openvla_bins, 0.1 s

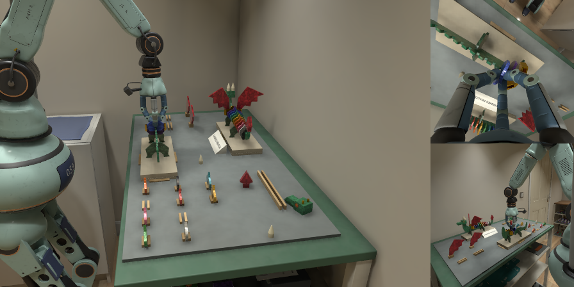R -203 -75 1152, 1 94 34, -21 -33 92, 3, tips 0 -12 147, 6 5 145, -7 5 145. Base. Camera 514, 1 -92 -39

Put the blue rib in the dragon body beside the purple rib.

128 131 129 128 128 128 0 128 128 128 128 128 128 128 128 128 128 128 128
